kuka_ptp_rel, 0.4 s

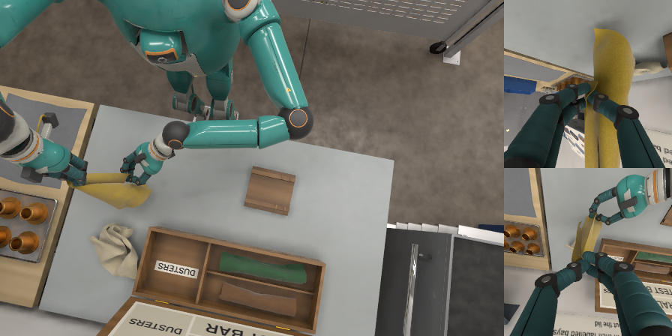R joints 121 33 -62 60 92 -107 -48, 555 -29 1209, 20 0 -98, -21 98 -4, 0, tips 0 -5 144, 12 0 146, -12 3 146. L joints 77 54 -64 116 -129 43 128, 519 -17 989, 50 -65 -57, 79 61 0, 0, tips 0 6 146, 12 -4 147, -12 -2 147. Torso joints 468. Base. Camera 558 356 1804, -16 -3 -99, -20 98 0

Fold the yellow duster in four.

R: PTP_REL {A1 -0.12, A2 -0.08, A3 -0.05, A4 -0.12, A5 -0.02, A6 0.07, A7 -0.09}
L: PTP_REL {A1 2.44, A2 5.47, A3 -2.08, A4 0.35, A5 9.50, A6 -3.27, A7 -7.11}
